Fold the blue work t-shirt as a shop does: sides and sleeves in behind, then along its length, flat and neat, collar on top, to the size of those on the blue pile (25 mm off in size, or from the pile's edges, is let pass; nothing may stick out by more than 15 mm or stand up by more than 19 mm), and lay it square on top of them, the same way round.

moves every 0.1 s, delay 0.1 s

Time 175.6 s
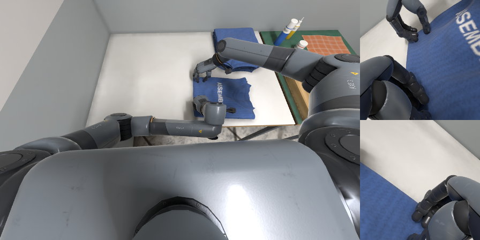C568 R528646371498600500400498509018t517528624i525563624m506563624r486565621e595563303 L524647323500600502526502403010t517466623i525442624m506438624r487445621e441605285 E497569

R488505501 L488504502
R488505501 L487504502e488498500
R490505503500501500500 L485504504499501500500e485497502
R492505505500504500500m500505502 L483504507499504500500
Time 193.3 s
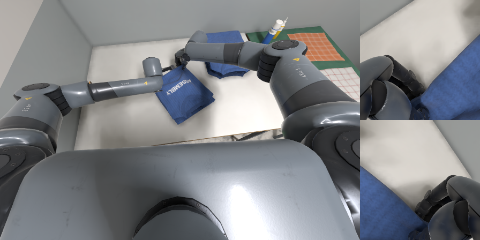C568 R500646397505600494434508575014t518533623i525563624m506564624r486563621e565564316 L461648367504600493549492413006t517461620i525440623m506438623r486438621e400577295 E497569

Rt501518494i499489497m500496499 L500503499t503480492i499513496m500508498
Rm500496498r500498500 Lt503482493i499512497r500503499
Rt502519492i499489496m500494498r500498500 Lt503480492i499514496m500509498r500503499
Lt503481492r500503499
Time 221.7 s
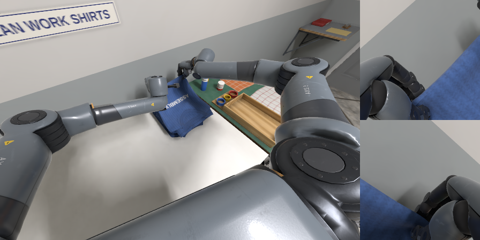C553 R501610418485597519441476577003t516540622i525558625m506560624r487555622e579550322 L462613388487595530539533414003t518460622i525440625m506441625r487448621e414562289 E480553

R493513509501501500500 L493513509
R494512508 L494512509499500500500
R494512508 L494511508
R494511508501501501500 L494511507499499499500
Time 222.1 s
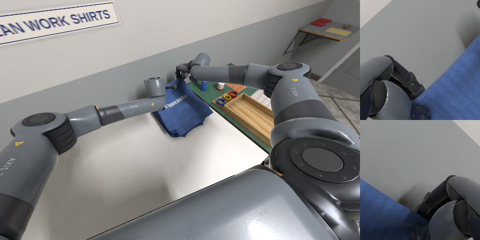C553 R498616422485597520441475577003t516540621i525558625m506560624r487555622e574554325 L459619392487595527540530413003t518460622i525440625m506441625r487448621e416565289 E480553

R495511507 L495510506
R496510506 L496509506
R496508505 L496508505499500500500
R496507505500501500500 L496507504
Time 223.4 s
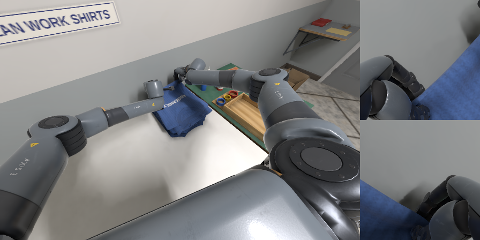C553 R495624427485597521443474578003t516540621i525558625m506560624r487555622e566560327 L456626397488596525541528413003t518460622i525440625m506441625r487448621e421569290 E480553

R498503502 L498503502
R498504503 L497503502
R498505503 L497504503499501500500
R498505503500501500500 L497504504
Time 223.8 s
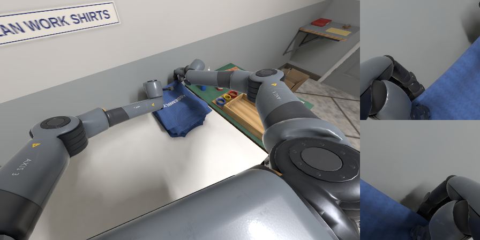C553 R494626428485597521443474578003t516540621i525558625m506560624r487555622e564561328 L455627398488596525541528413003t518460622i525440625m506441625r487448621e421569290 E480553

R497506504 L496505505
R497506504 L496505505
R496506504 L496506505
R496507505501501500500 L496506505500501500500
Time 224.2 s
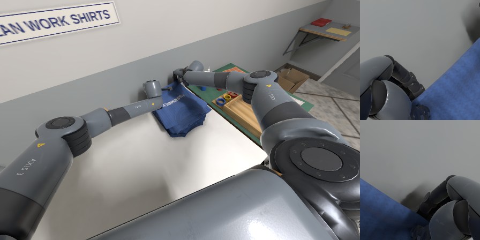C553 R493628430485597520443474578003t516540621i525558625m506560624r487555622e561562328 L453630400489596524540527413003t518460622i525440625m506441625r487448621e423570290 E480553

R496507505 L496506506e506499502
R497507504 L495505506
R497506505500501500500 L495504506
R497506505500502500500 L496505505
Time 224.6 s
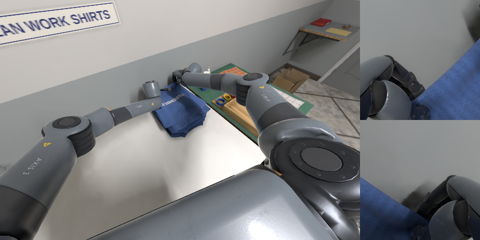C553 R491632432485597521444474579003t516540621i525558625m506560624r487555622e556565329 L451632403489596524540527412003t518460622i525440625m506441625r487448621e426570290 E480553

R496505504 L496505505
R497504504500501499500 L496505505
R497504504500501500500 L496504504
R498503503500502500500 L497503503
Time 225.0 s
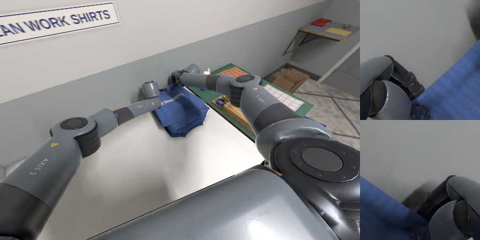C553 R490634434486597521446474580003t516540621i525558625m506560624r487555622e551566329 L450634405489596524540527412003t518460622i525440625m506441625r487448621e429572291 E480553

R498503502 L497503503
R499502502 L498503503
R498501502 L498502501
R498501501
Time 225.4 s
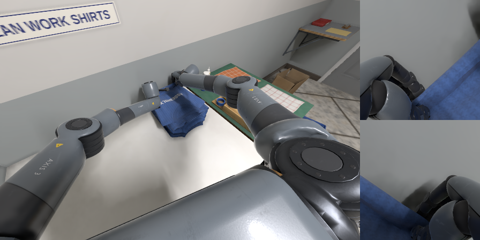C552 R489635434486597521447474581003t516540621i525558625m506560624r487555622e548567329 L449635406489596524540527412003t518460622i525440625m506441625r487448621e431573291 E480553

hold
hold
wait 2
R500501501
hold
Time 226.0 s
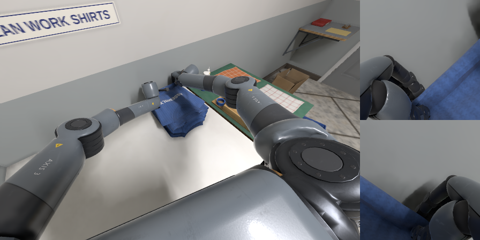C552 R489635435486597521447474581003t516540621i525558625m506560624r487555622e548568329 L449635406489596524540527412003t518460622i525440625m506441625r487448621e431573291 E480553

hold
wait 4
R501500501 L500501501
hold
hold
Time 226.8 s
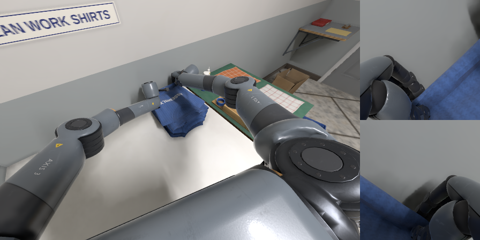C552 R489635435486597521447474581003t516540621i525558625m506560624r487555622e547568329 L449635406489596524540527412003t518460622i525440625m506441625r487448621e431573291 E480553

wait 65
L499500501
R500500500 L498499502
R500499500 L498498503
Rt505529486 L498498503499500500500
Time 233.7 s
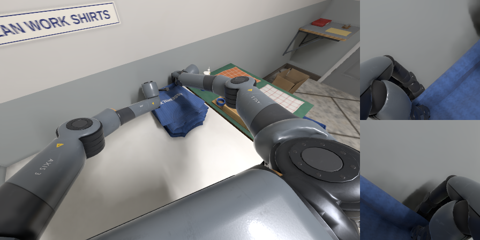C552 R489635435486597521447474581003t516540621i525558625m506560624r487555622e548568329 L449635406489596524540527412003t518460622i525440625m506441625r487448621e432573291 E480553

Rt504522491i499485494m500492497r500500499 Lt502478491i499517494m500510496r500499500
R499500500t502505498i500495498m500497499r500504499 L498499501t500494498i499507497m500503498r500495500
Rt501492502i500503500m500502500r499507499 L499500499t499507501i500499499m500497499r499492500
R500500499m500501500 L500500498t499506501i500500499m500499499
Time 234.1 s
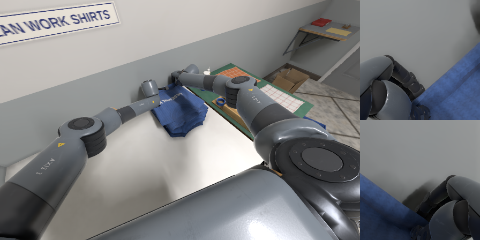C553 R489635435486597521447474581003t516540622i525559625m506561624r487556621e548567329 L448635407489597523540526412004t518461622i525440625m506441625r487446621e433572291 E480553

R501500498t501487502i501508500m500506500r499508500 L501500498t499512501i501494500m500494499r499491500
R502500497t500492501i500504500m500502500r500503500 L501500498t499509501i500496500m500497500r500496500
Rt500487500i501507500m500506500r499506500 L502500498t499513500i501491500m500493500r499492500
R503500498t500487500m500505500r500505500 L503500498t500512500i501494500m500495500r499494500
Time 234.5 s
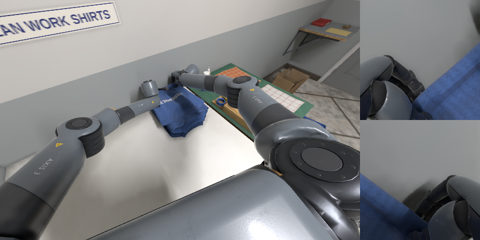C553 R490635434486597521447474581019t517530624i525565625m506565624r486565621e550567329 L448635406489597523540526412019t517471623i525436624m506436624r486436621e431572291 E480553

Rt500488500 L502499499t500510500i500496500
R501499499t500491500 L501498500
R500496499r500501500 L501495499
R501492499t499496500 L502491499t500496500i500501500r500504500
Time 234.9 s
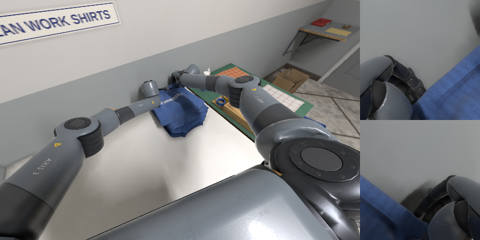C553 R490634434486597521447474581033t517520623i526569625m506570625r485569621e551567329 L449634406489597523540526412034t516481623i526430624m506431624r485431621e431572291 E480553

R501487499t500504500i500498500m500499500r500496500 L501487499t501489499i500504500m500502500r500505500
R501483499t500512499i500496499m500498499r501494500e509488501 L501483499t501482497i499507498m500504499
R501479497t501519497i499492498m500496499 L501480497t502482496i499508498m500504499
R502477496t500501500i500503500m500502500r500504500 L502478496t500505501i500496500m500497500r499494500
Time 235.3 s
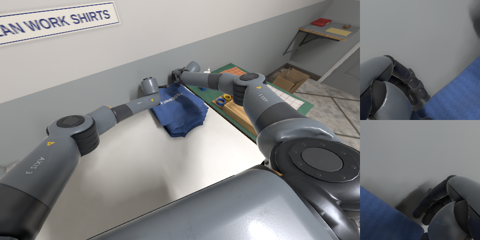C553 R491629433486597521447474581031t517521623i525568624m506569624r486567621e554564329 L450629405489597523540526412023t517473622i525434624m506432624r486435621e428570291 E480553

R505478492 L505479492e486487500
R507480490t499492502 L507481490t499512503i501493502
R505488493 L505488493
Rr500501500 L501496497
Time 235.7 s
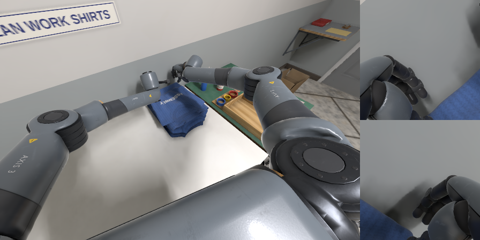C553 R493620430486597522447474581030t517524623i526570624m506570624r485570621e562559328 L451620403489596524540526412029t517476623i526430624m506430624r485429621e422565291 E480553

hold
R499501500
hold
hold
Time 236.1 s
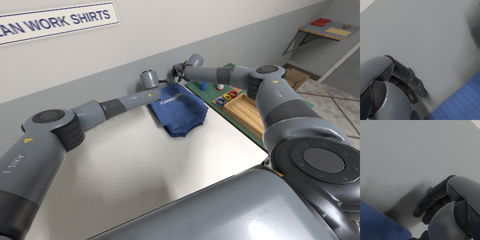C553 R493619430486597521447474581031t517523624i526570624m506571624r485571621e563558328 L452619402489597523540526412031t517477624i526430625m506430624r485429621e421564291 E480553

hold
L501500500
hold
hold
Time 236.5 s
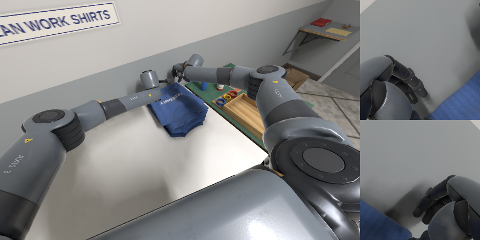C553 R493619430486597521447474581031t517523624i526570624m506571624r485571621e563559328 L452619402489597523540526412031t517477624i526430625m506430624r485429621e421564291 E480553

hold
R503498496t500499500i500501500 L502498495t500501500i500499500
R506497493499499499500m500501500r500501500 L503497491499501499500m500499501r500499500
R509497491499498499500i500501500 L504497489
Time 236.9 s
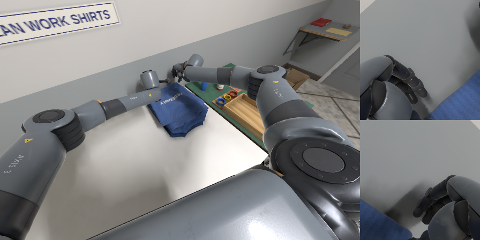C553 R493619429486597521447474581031t517523624i526571624m506571624r485571621e564558328 L452619401489597523540526412031t517477624i526430625m506430624r485429621e421564291 E480553

R509496490499498499500t500498500i500502500m500502500r500502500 L505497487498500499500t500502500i500498500m500498500r500498500
R511497489498498499500 L507497486498500499500r500499500
R512497488498497499500t500498500i500502500m500502500r500502500 L507497485498501499500m500498500r500499500
R512497487498497499500 L507497484497501499500t500501500i500499500r500499500e490495497
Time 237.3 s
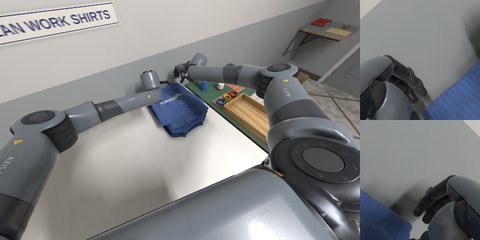C553 R497618425487597519444477580035t516521624i526573624m506572624r485573621e570556326 L454618396491597522540523411034t517479624i526428625m506428624r485427621e416564290 E480553

R512497486497497498500t500498500i500502500m500502500r500502500 L507497483t500502500i500498500m500498500r500498500e491493498
R513497486497497498500 L508497482497501499500e491496497
R514497485498497498500t500498500i500502500m500502500r500502500 L508497481497501499500t500502500
R515498484497497498500e515488493 L509498480497501499500t500502500i500498500m500498500r500498500
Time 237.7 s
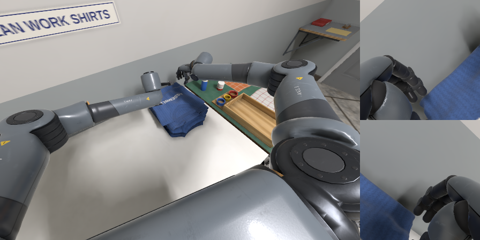C553 R503616419488598516440480578039t516519624i526575625m506574624r485575621e576552324 L458616388492598518539520410038t517480624i526426625m506426625r485426621e412562288 E480553

R515498484497496498500t500497500i500502500m500502500r500502500e514487492 L510499479497501499500t500502500
R515498484497496499500 L510499479497501499500t500502500i500498500m500498500r500498500
R516500483497497498500i500502500m500502500r500502500 L509499479497500499500t500502500m500498500
R516500483498497498500t500498500r500502500 L510500479496500499500t500502500i500498500m500498500r500498500
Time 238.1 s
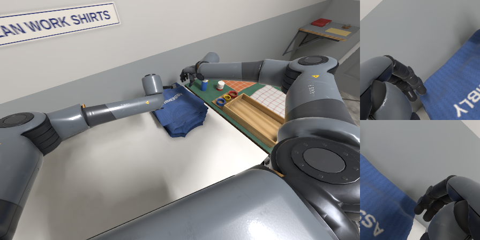C553 R509616412490599512436485575043t516517624i526576625m506576624r485576621e583548320 L462616379494599515537516409042t517482624i526424625m506424625r485424621e409562287 E480553

R516501483498497498500t500498500i500502500m500502500r500502500 L511501479496501499500t500502500m500498500r500498500
R516502483497497498500r500502500 L511502479497501499500t500502500i500498500m500498500r500498500
R515502483497497498500t501498500i500502500m500502500r500502500 L510502479497501499500t500502500r500498500
R514502483498496498500 L510503479497501499500t500502500i500498500m500498500r500498500
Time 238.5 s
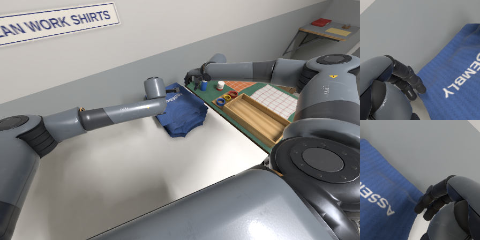C553 R516617405493599508432489573047t516515624i526578625m506578624r485579621e589545315 L466617370496599510537511408046t516484624i526422625m506422625r485422621e406563285 E480553

R515503483498496498500t500498500i500502500m500502500r500502500 L510504480497501499500t500502500i500498500r500498500e496499498
R515504484498497498500t500498500 L510504480497500499500t500502500m500498500r500498500
R514505485498498498500t500498500i500502500m500502500r500502500 L510504481498500499500t500502500i500498500r500498500
R513505485498498498500 L509504483498501499500
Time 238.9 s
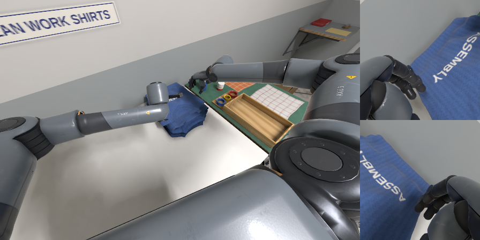C553 R523618397495600505428493569051t517513624i527580625m506580624r484581621e594543311 L471618361497600506536507407050t516486624i527420625m506420625r484420621e405563284 E480553

R512505486498497498500t500498500i500502500m500502500r500502500 L508505484497501499500t500502500i500498500m500498500r500498500
R512505487498497498500 L508505484
R511505488498498499500 L508505485498500499500t501502500i500498500
R510505489498498499500t500499500i500501500m500501500r500501500 L507505487m500499500
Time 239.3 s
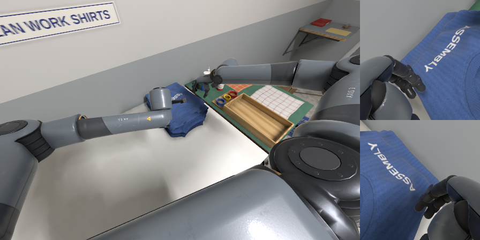C553 R528620391498600503425496567054t517511624i527582625m506582624r484582621e598541307 L474620354499600503535504407054t516488624i527418625m506418625r484417621e405565284 E480553

R509504489498498499500t500499500i500501500m500501500r500501500 L506505488498501500500m500499500r500499500
R508504490499498499500 L506505489498501500500t500501500
R507504493499499499500 L505504490e500500500
R504502496499499499500 L503502494499500499500
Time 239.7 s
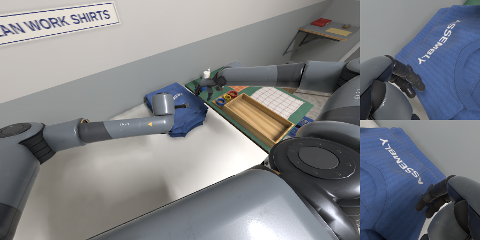C553 R532622386499600501423499564056t517510624i527583624m506583624r484583621e600540304 L477622348499600501535501406056t517490624i527417625m506417625r484417621e405567283 E480553

hold
hold
R499500500
hold
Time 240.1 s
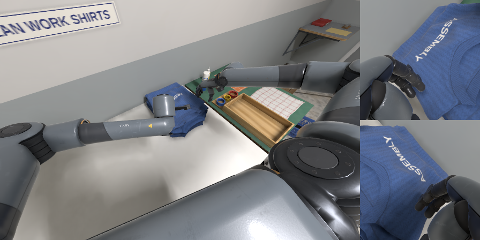C553 R533623385500600500423500564056t517510624i527583624m506583624r484583621e601540303 L478623347500600500535500406057t517490624i527417625m506417625r484416621e405567283 E480553

R498501501 L500501502
R496503503e496498504 L499503505501499501500
R495504505500501500500e494500507 L499506506
R494504506500501499500t500501500i500499500r500499500 L499507507502499500500t500499500r500501500
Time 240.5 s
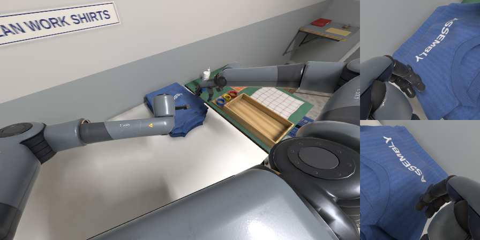C552 R532623386500600500423500564056t517510624i527583624m506583624r484583621e600540305 L478623348500600500535500406057t517490624i527417625m506417625r484416621e405567284 E480553

R495507505 L498507507i500501500m500501500
R495507505 L498508506502499501500i500499500m500501500
R496508504500501500500m500499500 L499508506t500496500i500502500
R496508503m500500501 L500509505502499501500t500499500i500501500
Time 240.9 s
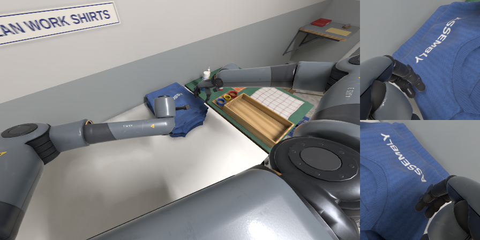C553 R530626388501600500423501564056t517511624i527582625m506583624r484583621e597541308 L477626351499600503536503407056t517489624i527417625m506417625r484417621e407569284 E480553

R498509502499501499500m500499500 L499510503t500497500i500502500m500501500
R499508501 L500510501501499500500t500501500i500500499
R500508500 L500509500
R500508500 L499508500
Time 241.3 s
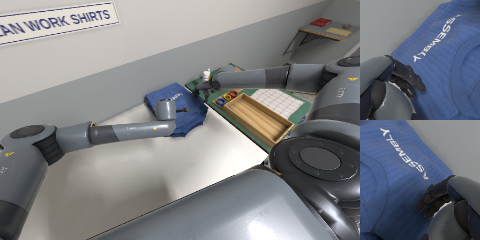C553 R529629389502600498424502565055t517511624i527582625m506583625r484583621e596543309 L477631352498600504538505407052t517487624i527419625m506418625r484417621e408571284 E480553

R500507500 L500507500
R499505500 L500507500i500500501
R500503500
R500501500
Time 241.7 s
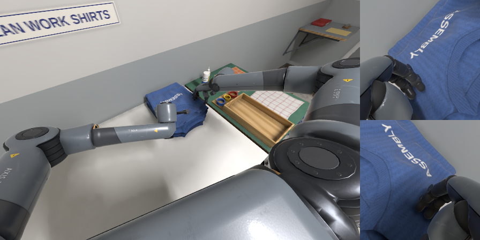C553 R529632389501600499424502565055t517511624i527582625m506582624r484583621e595545310 L477634353498600505538505408054t517488624i527418624m506418625r484417621e408572283 E480553

hold
hold
hold
R500502500 L500502500
R500504500 L500504500
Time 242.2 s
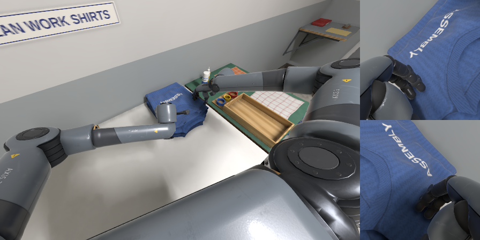C553 R529633389501600499424502565055t517511624i527582625m506582624r484583621e595545310 L477634353498600505538505408053t517488624i527418625m506418625r484417621e408573283 E480553

R500505500 L500505500e501499501
R500504500 L500504500
hold
L500501499
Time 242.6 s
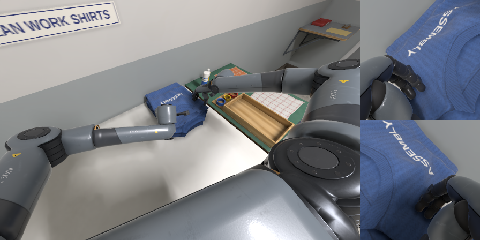C553 R529635389502600499424502565055t517511624i527582625m506582624r484583621e595546311 L477636353498600505538505408053t517488624i527418625m506418625r484417621e409572284 E480553

hold
hold
Li500500499
hold
R500501500 L500501500
R500502500 L500502500
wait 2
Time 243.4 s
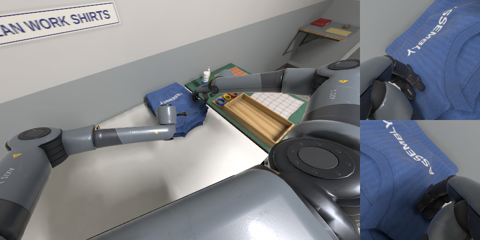C553 R529635390501600499424502565055t517511624i527582624m506582624r484583621e595546311 L477636353498600505538505408054t517488624i527418624m506418625r484417621e409573284 E480553

Li500501501
hold
L500501500
R500501500 L500502500
R500502500 L500503500
hold
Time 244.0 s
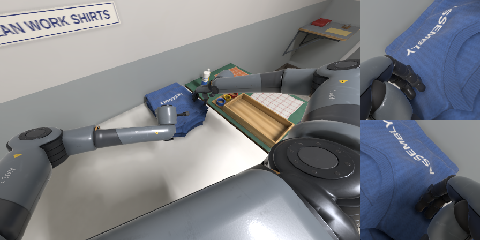C552 R529635390501600499424502565055t517511624i527582624m506582624r484583621e595546311 L477637353498600505538505408053t517488624i527418625m506418625r484417621e409573284 E480553

Ri500499501
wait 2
Ri500499500
hold
R500503500m500500501 Li500501499
hold
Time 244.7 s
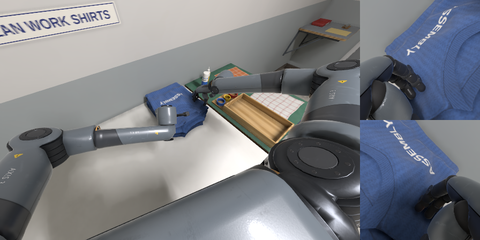C552 R529635390501600499424502565054t517511624i527582625m506582624r484583621e595546311 L477637353498600505538506408053t517488624i527418625m506418625r484417621e409573284 E480553

hold
Ri500500499
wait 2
R500502500t500502500i500499500m500499500r500495500 L499502501t500498500i500502501m500501500r500505500
R499502501t500508499i500495500m500497499r501493500 Lt500492499i500505500m500502499r501507500
Rt501516498i499491500m500495499 L499502502t501485498i499509500m500504499
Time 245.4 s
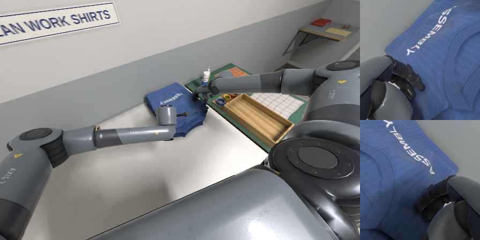C552 R529636390501600499424501565054t517511624i527582624m506582625r484582621e595546311 L477637353498600505538505408053t517488624i527418624m506418625r484418621e409573284 E480553

R499502501t502524496i499486499m500492499r500496500 L499502502t501477496i499514499m500507499r500504500
R499502501t502522496i499485498m500491499r500496500 L499502502t501478495i499515498m500509499r500504500
R499501501t501512497i499489498m500492499r501494500 L499502501t501487497m500508499r500505500
R500501501t500502500i499494499m500493499r501492500 L500501501t500498500i499508499m500506500r501507500
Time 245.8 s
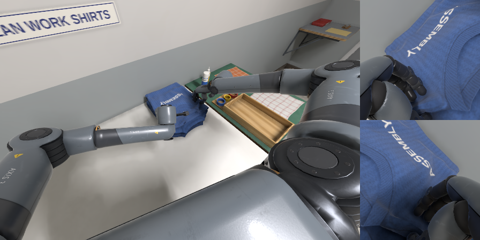C553 R528636390501600499424502565023t518533621i526570624m506574624r485575621e594547311 L476637354498600505538506408024t518467620i526428624m506425623r485425621e409573284 E480553

R500501502t499496501m500496500r501493500 L500501501t500504502i500503500r501506500
Rt499493502i500501501m500499500r500497500 L500501501t499507503i500500501m500501501r500503500
R499500501t499490503i500505502m500502501r500502500 L499501501t499511503i500497501m500499501r500498500
R499500501t499488503i501507502m500504501r500505500 L499501502t499512502i500494501m500497501r500496500
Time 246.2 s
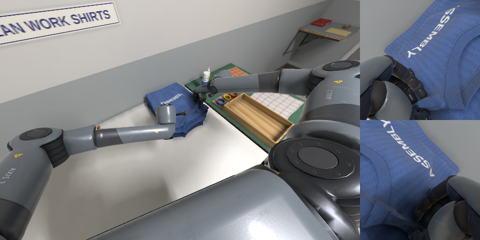C552 R528636391501600499424502565017t518534621i525565623m506569623r486567621e594547312 L476637354498600505538505408017t518466621i525433623m506430624r486432621e409573284 E480553

R498501502t499492502i500505501m500502501r500503500 Lt499508501i500496501m500499500r500498500
Ri500505501m500501501 L499501503i500495501
R497501503t500501500i500501501m500499501r500499500 L498501503t500500501i500498501m500502500r500502500
R497501503t500501500m500498501 L498502503t500496500i500499501m500500501r500505500
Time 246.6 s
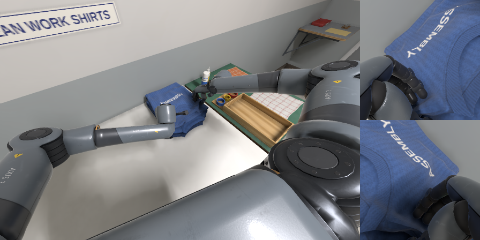C552 R527636391501600499424502565030t517523624i526569624m506571624r485571621e593547313 L476637355498600505538505408029t517476623i525432624m506429624r485429621e409573284 E480553

R497502502t500503500i500499500m500498500r500497500 L498502503t501490498i500502500m500502500
R497502502t500505500i500498500r501493500 L498501503t502481495i499507498m500505498r500505500
Rt501511498i500495499m500498499 L498501503t502482495i499507498
Rt501513497i500494499m500497499 Lt501489497m500504499
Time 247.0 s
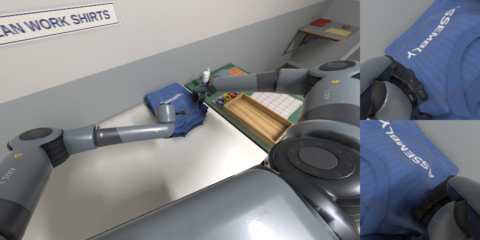C552 R526636392501600499424502565025t517526624i525566624m506568624r486567621e592548313 L476637356498600505538505408017t518468622i525436623m506432624r486434621e409573284 E480553

Rt500508498i500497499m500498500r500497500 L499501501t500499500i500502500r500502500
Rt500502500i500499500 Lt499504502i500500501m500501501r500503500
Rt499497501r500497500 Lt499506502i500498501m500500501
R501501500t500496501i500501501 L500501500t499506502i500498501r500502500
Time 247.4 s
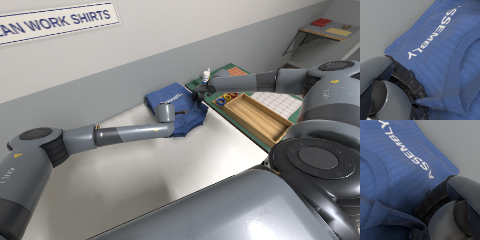C552 R526636392501600499424502565011t518536622i525562623m506565624r486562621e592548313 L475637356498600505538505408006t518460620i525439623m506435623r486437621e409573284 E480553

Rr500498500 Lt499505502i500498501r500502500
Rt500498501 Lt500504501i500498501
L500501501t500503501
Rt500499500
Rm500500501r500499500 Lt500502501i500497501m500500501
